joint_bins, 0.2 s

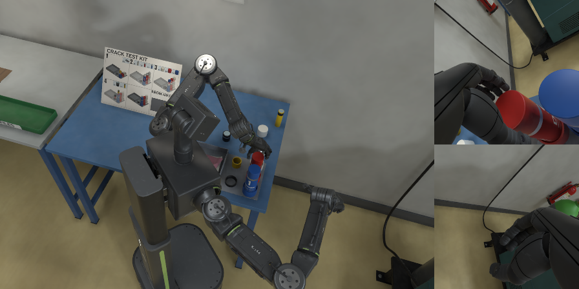R joints 100 83 -86 120 75 -72 40, 480 -349 212, 0 0 -100, 100 0 0, 27, tips 13 20 104, 17 59 105, 3 59 105, -10 59 102, -23 61 92. L joints 119 28 -109 131 67 -63 87, 404 -6 178, 0 0 -100, -90 44 0, 65, tips 13 -1 104, 18 -78 105, 4 -78 105, -10 -78 102, -23 -79 90. Torso joints 696. Base. Camera -258 -655 1356, 36 52 -78, 86 -50 6

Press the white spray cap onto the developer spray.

128 128 128 128 128 128 128 85 128 128 128 128 128 128 128 128 128 128 128 128 128 128 128 136 139 132 121 146 130 106 206 128 128 128 128 128 128 128 128 128 128 128 128 128 128 128 128 128 128 128
